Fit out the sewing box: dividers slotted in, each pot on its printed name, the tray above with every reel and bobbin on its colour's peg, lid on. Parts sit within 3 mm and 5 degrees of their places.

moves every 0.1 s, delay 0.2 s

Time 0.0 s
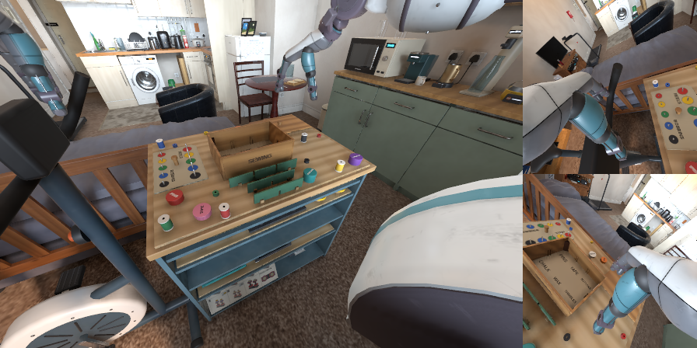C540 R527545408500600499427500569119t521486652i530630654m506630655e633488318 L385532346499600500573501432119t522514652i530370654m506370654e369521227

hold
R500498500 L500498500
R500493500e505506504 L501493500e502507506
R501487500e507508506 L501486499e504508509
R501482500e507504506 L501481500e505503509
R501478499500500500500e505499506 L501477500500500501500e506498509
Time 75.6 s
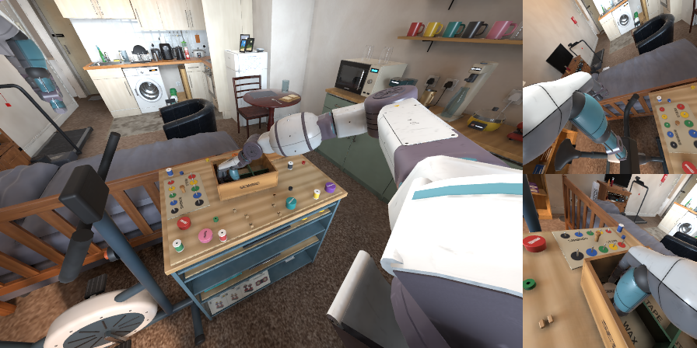C540 R458648397492598480411502545026t522526653i522590655m509556579e587548368 L375535356499600500573501432119t522514652i530370654m506370654e375550248

Ri500502500
Rt500498500
Ri500501500
hold
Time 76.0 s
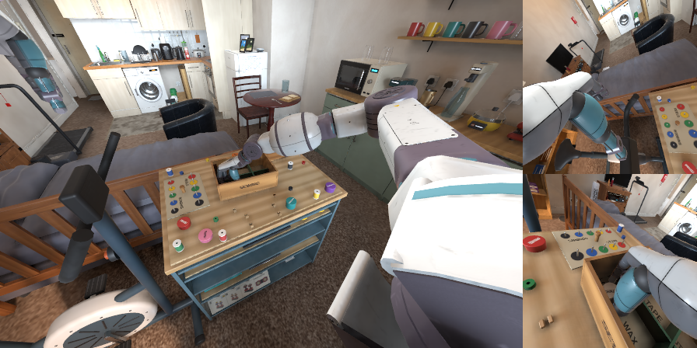C540 R458648397492598480411502545028t522526653i522592655m509556579e587548368 L375535356499600500573501432119t522514652i530370654m506370654e375550248

hold
R500491500
R500480500t501499500i500499500
R500465500
R499455498t499500500m500499506e510487496
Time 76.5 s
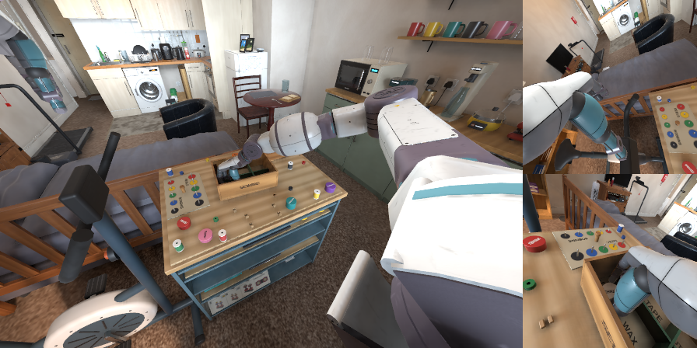C540 R458647397492598480411502545029t522525653i522592655m509556579e587548368 L375535356499600500573501432119t522514652i530370654m506370654e375550248

R497452496m500500507e510486496
R494456492t499501500m500500507e507489497
R488472485500505500500m500500507e499493500
R482486479500511500500t500499500i500501500m500499506
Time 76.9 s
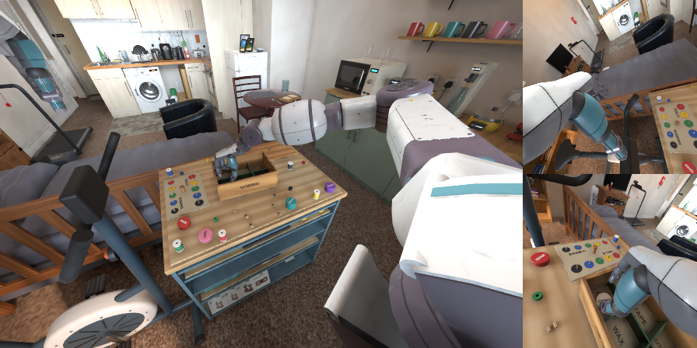C540 R458630397492598481411501545028t522524653i522591655m509555583e591544366 L375535356499600500573501432119t522514652i530370654m506370654e375550248

R477501471500515499500t500495500i500505500m500499505
R472509466501517499500t500494500i500506500
R470514463502517500500m500500502
R470515462502517500500e464504512
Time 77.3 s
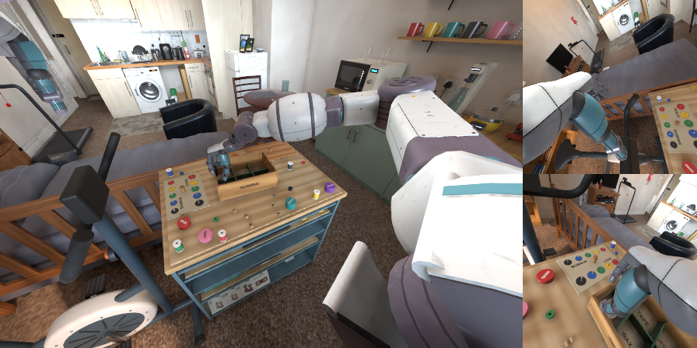C540 R451623388490598482418502557030t521524653i522593655m509554591e589542367 L375535356499600500573501432119t522514652i530370654m506370654e374550248

R470515462501517500500e458503513
R469515462501517500500
R470516462501517499500
R470515463501516499500
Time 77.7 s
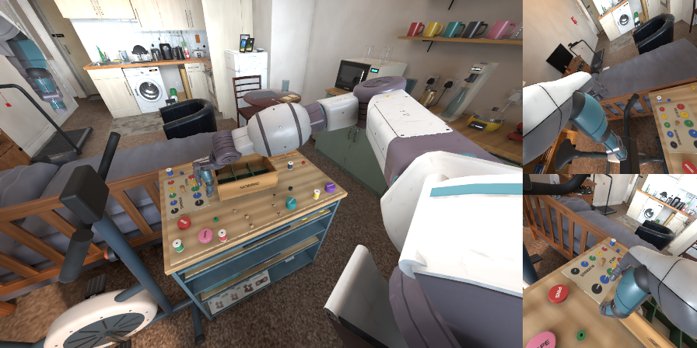C540 R438628372486598487435501576036t521519653i522597655m509554593e575543372 L375534356499600500573501432119t522514652i530370654m506370654e375550248

R472515464501515499500e441511505
R474513468501514499500e443509502
R482509477501510499500
R490507487500506499500
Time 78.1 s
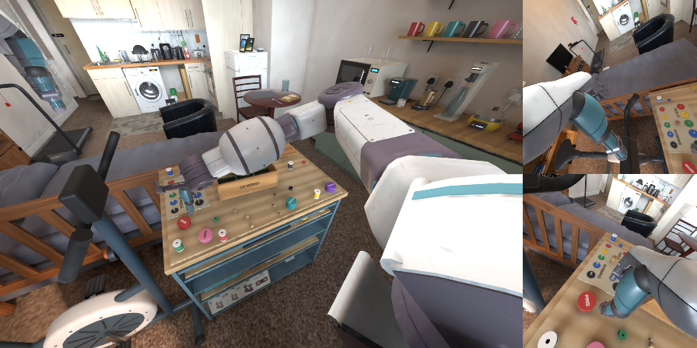C540 R426634357484598492456500590036t521519653i522597655m509554593e552548375 L375534356499600500573501432119t522514652i530370654m506370654e375550248

R496503494500503499500
R498502497
hold
hold
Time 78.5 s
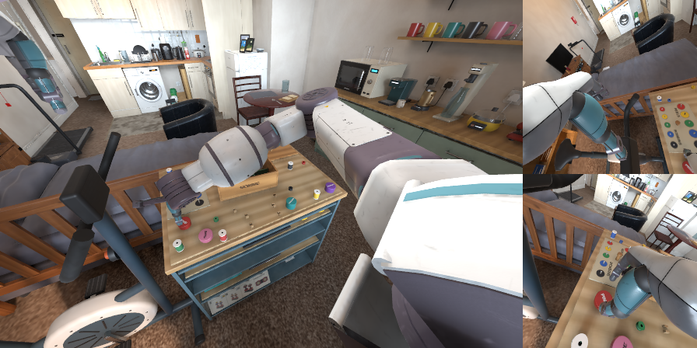C540 R420637350484599494466500594036t521519653i522597655m509554593e539551375 L375535356499600500573501432119t522514652i530370654m506370654e375550248

hold
hold
R500500500500501500500
hold
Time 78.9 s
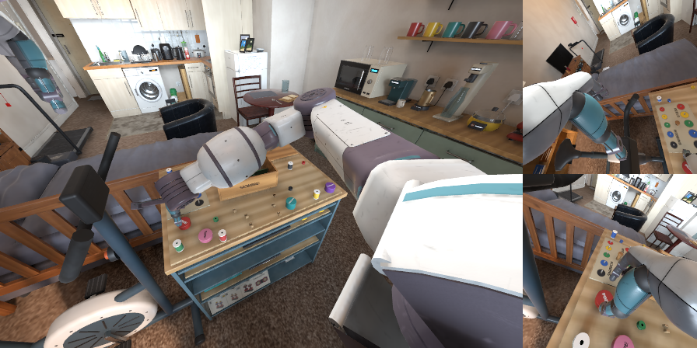C540 R420638350484599494466500594036t521519653i522597655m509554593e538551375 L375535356499600500573501432119t522514652i530370654m506370654e375550248

hold
hold
R501507500
R501516499
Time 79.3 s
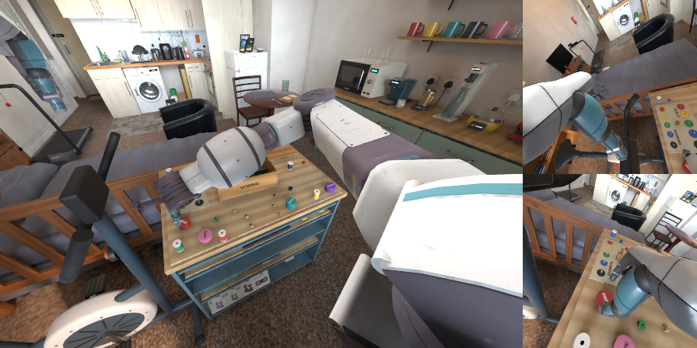C540 R420638350484599495466500594036t521519653i522597655m509554593e538551375 L375535356499600500573501432119t522514652i530370654m506370654e375550248

R501521499e496509499
R501521500t500504500i500498500e496508499
R500518500t500507500i500495500e497508499
R500514499e498507499
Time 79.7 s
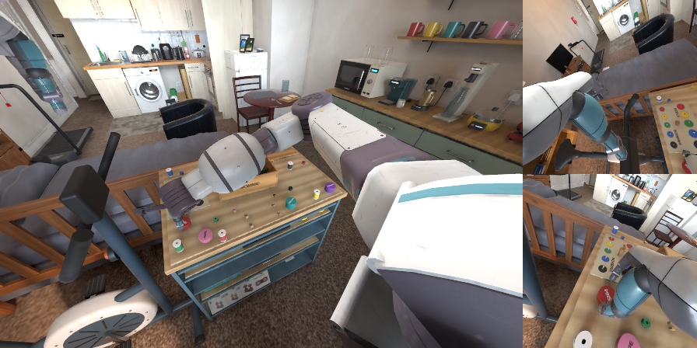C540 R420644350484599495466500594036t521519653i522597655m509554593e537554375 L375535356499600500573501432119t522514652i530370654m506370654e375550248

R500507499t500505500i500494500
Rt500504500i500494500
Rt500499500i500499500
Rt500503499i500495499m500500499
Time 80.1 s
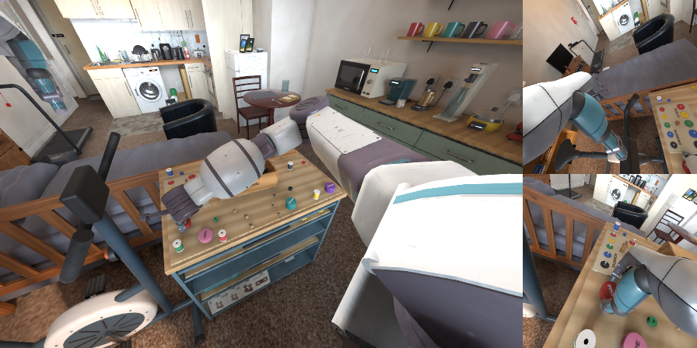C540 R420649349484599495466500594027t521526653i522592655m509554593e536557375 L375535356499600500573501432119t522514652i530370654m506370654e375550248

Rt500508498i501491498m500500496
Rt501512498i502488498
R500498501m500500496
R500490501t501512498i502488498m500500496
R501480503500501500500m500500496
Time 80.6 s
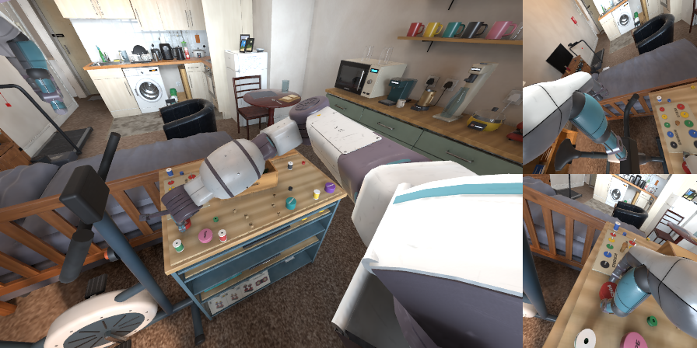C540 R420650349484599495466500594026t522526653i522590655m509554590e536557375 L375535356499600500573501432119t522514652i530370654m506370654e375550248

R506471514500505501500m500500496e512485502
R512466527500510501500m500500496e521482503
R517465537499513501500e523483501
R518468540499515501500m500500496e524485501
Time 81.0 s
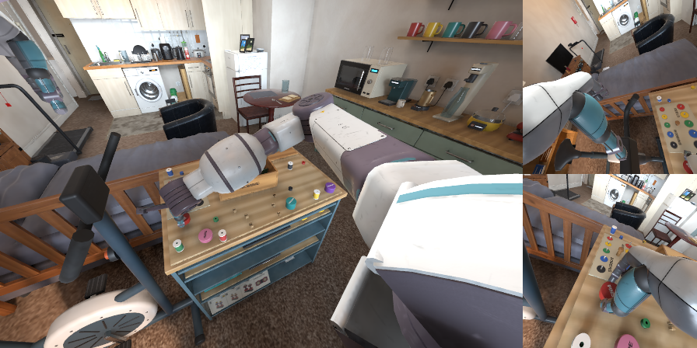C540 R421642352483598495469500595025t522527653i523589655m509554585e539553375 L375535356499600500573501432119t522514652i530370654m506370654e375550248

R518471542500515501500e522487500
R519473543500515501500e521489499
R520477545500516501500m500501498e521489499
R520482546500516501500e518493499
